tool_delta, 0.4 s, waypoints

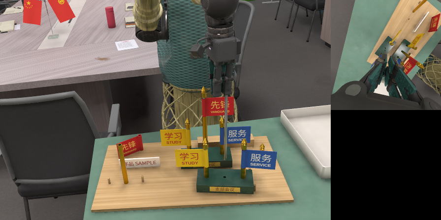R 114 416 855, 0 100 1, -24 0 97, 6. Base. Camera 765, -4 48 88, 100 8 0

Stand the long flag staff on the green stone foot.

R505494548500500498494 B500500500
